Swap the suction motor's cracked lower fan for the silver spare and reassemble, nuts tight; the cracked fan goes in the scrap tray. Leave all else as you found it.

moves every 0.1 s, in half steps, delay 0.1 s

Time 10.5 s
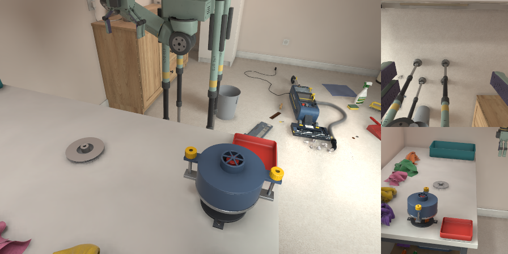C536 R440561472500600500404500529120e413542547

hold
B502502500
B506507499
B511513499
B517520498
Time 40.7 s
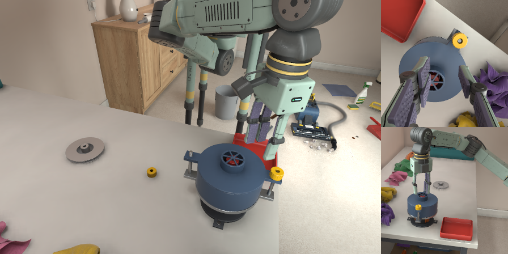C536 R540573334500600500517500401041e486536405

R535556484498586499500
R512550494498568499500
R498534499498540499500
R497520500
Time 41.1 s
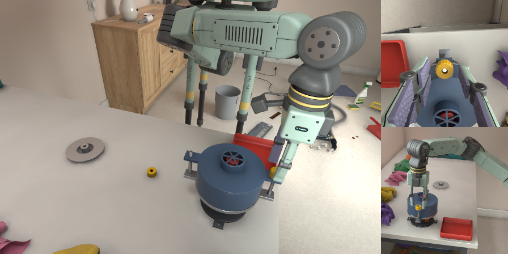C536 R548583331500600500462500408041e493537401

R498510499
hold
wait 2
R500500500500500500491
R502502501500500500474
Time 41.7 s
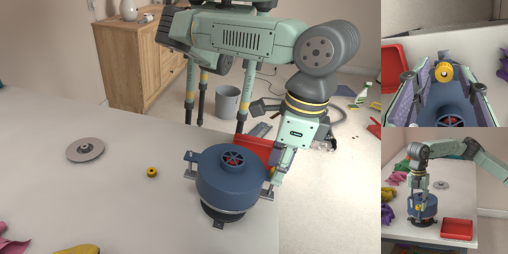C536 R547585331500600500459500409041e492537401

hold
hold
hold
R499500502
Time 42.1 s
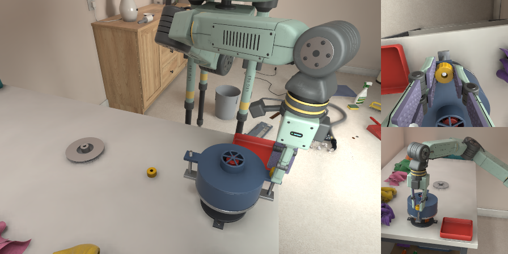C536 R548586331500600499459500409025e492537401

hold
hold
hold
R499500502502492501500
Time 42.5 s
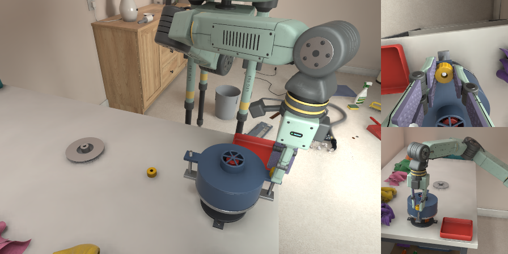C536 R548586331500600499459500409024e491537401

R499500502502458501500
R499500502502418501500
R499500502500390500500
R499500502500380500500
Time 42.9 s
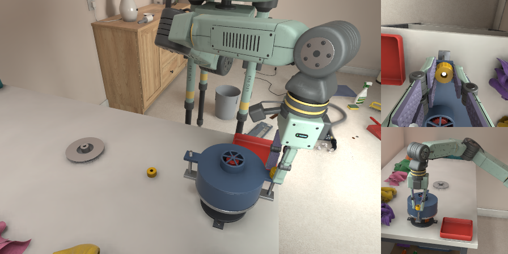C536 R547586331500600500486500401023e491539401

R499500502500376500500
R499500502500378500500
R500500500500376500500
R500500500500378500500
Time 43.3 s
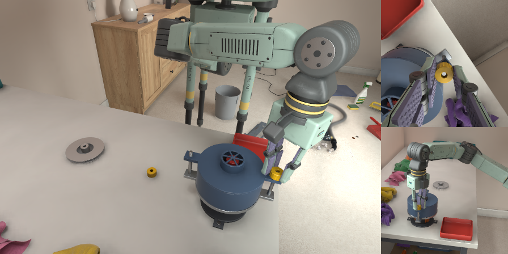C536 R548585331500600500568500427023e490544399

R498500499500378500500
R498500499500378500500
R498500499500378500500
R498500499500378500500
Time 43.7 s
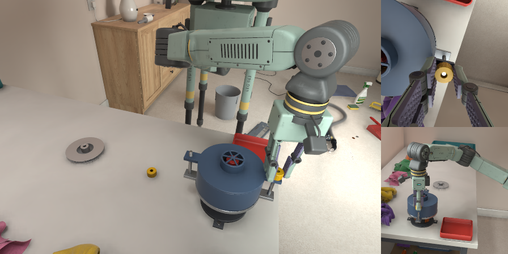C536 R548585332500600500600500506023e490548397

R498500499500378500500
R500500497500376500500
R501500498500376500500e499502502
R501500498498376499500
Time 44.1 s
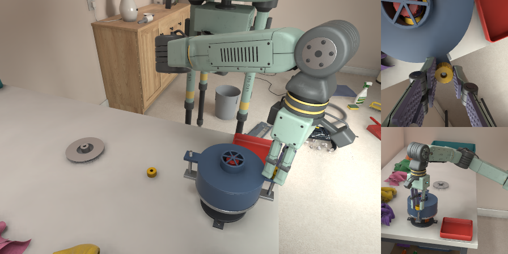C536 R547585332500600500558500581023e490551395

R501500498498376499500
R501500498500376500500
R501500498500376500500e499492504
R501498498500376500500
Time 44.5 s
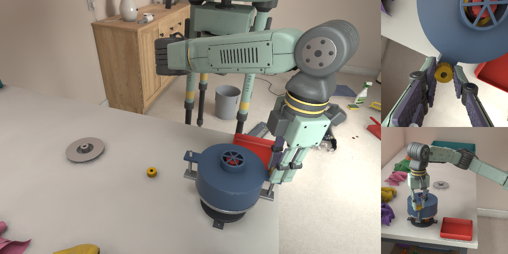C536 R547585331500600500474500596023e490553395

R501498498500378500500
R503498500500376500500
R503498500500376500500e499492504
R502498501500380500500
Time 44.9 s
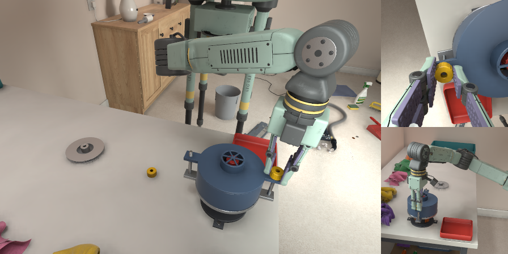C536 R547585331500600500408500540023e490553395

R502498501500386500500e500500500
R502498501500398500500
R502500501500434500500
hold
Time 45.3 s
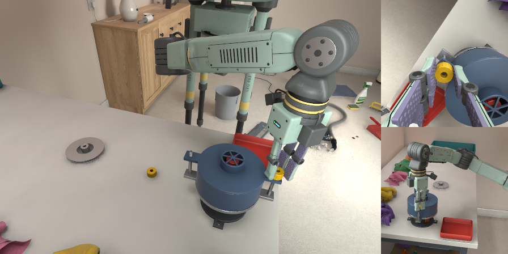C536 R547585331500600500408500460023e490552395

hold
hold
R502500501500542500510
R502500501500586500500
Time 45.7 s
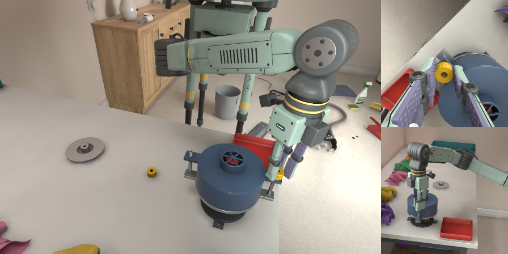C536 R547585331500600500413500451023e490553395

R502500501500614500500
R500498500500620500500
R497498500501624498500
R498500499500624500500
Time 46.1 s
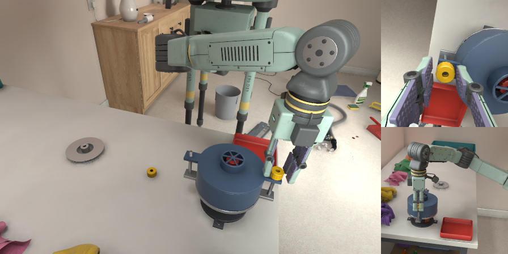C536 R548585331500600500402500520033e490550396

R500500500500624500500
R500500500500624500500
R500500500500624500500
R500500500500624500500e503472512
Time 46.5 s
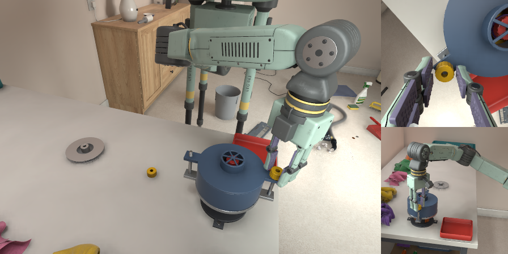C536 R548585331500600500455500589033e490546398

R500500500498626499500
R500498500498626499500
R500500500500624500500e500498503
R500500500501626498500
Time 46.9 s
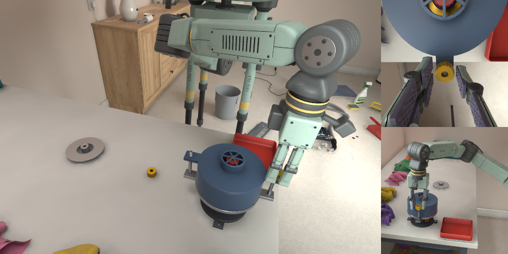C536 R547585331500600500541501591033e491541400

R500500500500626500500e500502500
R500498500500626500500e498502499
R500500500500622500500
R498502499500622500500e498504499
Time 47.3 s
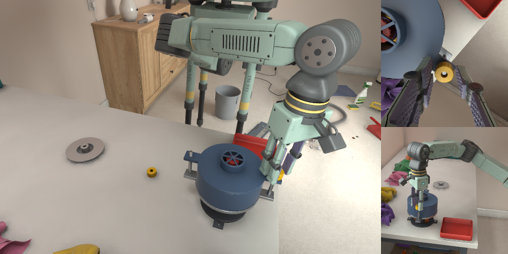C536 R548585331500600500597500523033e491541400

R500500500500624500500
R500500500500626500500e498504499
R500500500500626500500e498502499
R500500500500622500500
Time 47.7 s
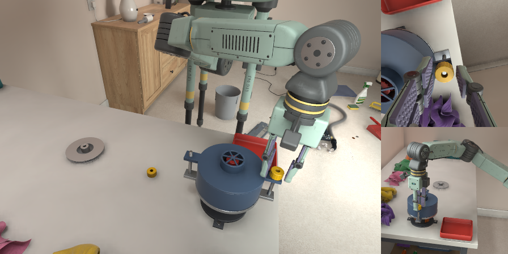C536 R547585331500600500579500439033e491541400

R500500500500616500500e500502500
R500498500500596500487
R500502500500522500500e498512496
R500500500500444500500
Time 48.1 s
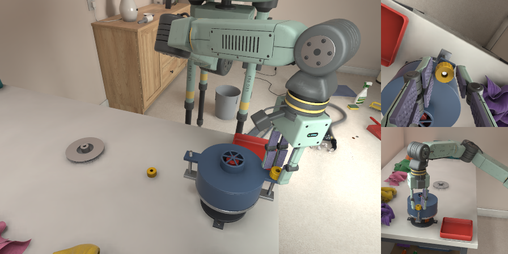C536 R547585331500600500511500401032e491541400

R502500501500394500500
R500500500500378500500
R500500500500378500500
R500500500500378500495
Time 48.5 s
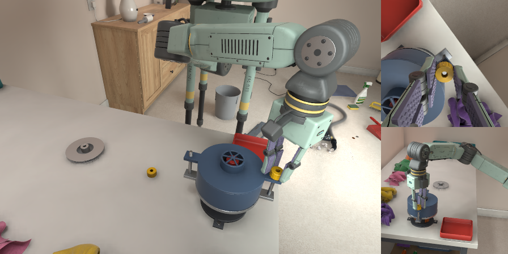C536 R547585331500600500565500424024e490545398

R500500500500376500500
R500500500500376500500
R500500500500376500500
R500500500500378500500
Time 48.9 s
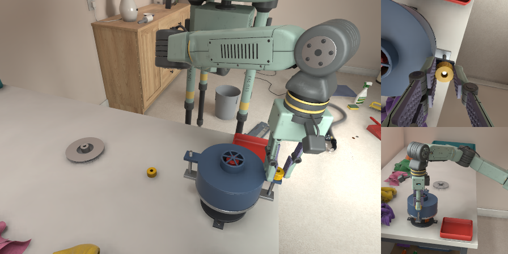C536 R547585331500600500600500503024e490549397

R500500500500374500500
R500500500500374500500e500500500
R500500500500376500500
R500500500500374500500
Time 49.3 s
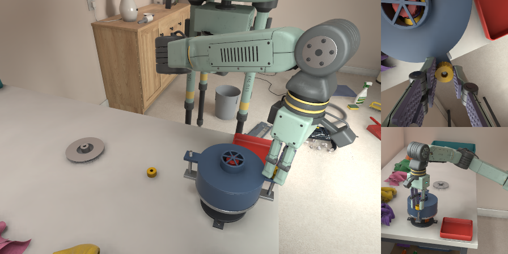C536 R547585331500600500561500579024e490551396

R500500500500374500500
R500500500500374500500e502490501
R500500500500374500500
R500500500500376500500
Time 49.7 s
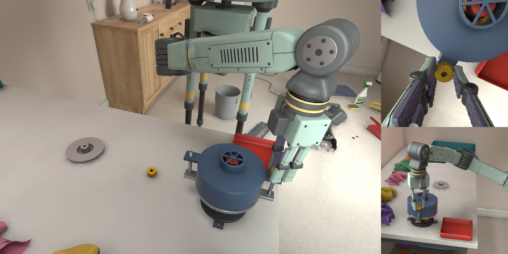C536 R547585331500600500475500597024e490551395

R500500500500376500500e498508499
R500500500500376500500e499490504
R500500500500378500500
R500500500500374500500
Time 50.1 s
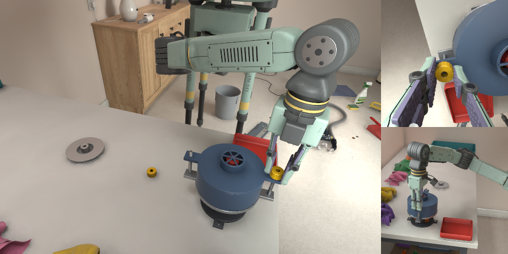C536 R547585331500600500409500542024e490551396

R500500500500382500500
R500500500500398500500
R500500500500436500500
hold
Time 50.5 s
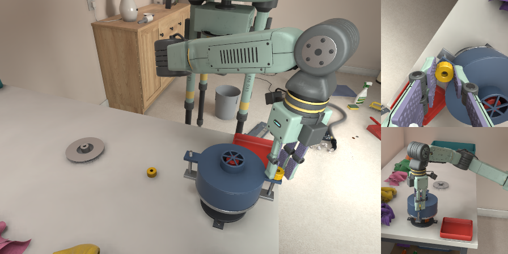C536 R547585331500600500408500460024e490553395

R500500500500496500500
hold
hold
R500500500500542500510
